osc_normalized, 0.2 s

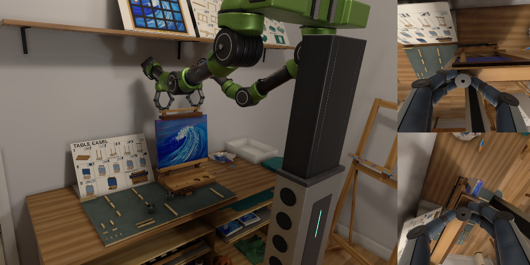R 728 -114 460, -15 0 -99, -85 -51 13, 22, tips 0 -22 144, 12 16 146, -12 17 146. L 729 104 459, -14 0 -99, -14 -99 2, 22, tips 0 20 144, 12 -20 147, -12 -18 146. Base. Camera -545 857 773, 75 -59 -29, -61 -79 6

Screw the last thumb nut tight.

[-0.006, 0.004, -0.002, 0.066, -0.001, 0.443, 0.63, 0.000, 0.000, 0.000, 0.000, 0.007, 0.002, 0.000, 0.008, 0.001, 0.003, 0.002, -0.001, 0.062, -0.001, 0.436, 0.59, 0.000, 0.009, 0.001, 0.000, -0.006, 0.001, 0.000, -0.006, 0.001, 0.000, 0.000, 0.000]
